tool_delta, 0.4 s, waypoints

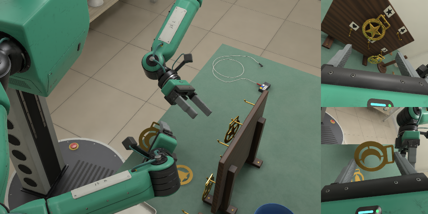R -18 851 700, -9 47 88, 45 -77 45, 87. L 112 860 812, 65 26 -71, -47 -61 -64, 101. Camera 1064, 0 72 70, 100 0 0

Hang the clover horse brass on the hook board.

R544489430471533481489 L416532571506508498497
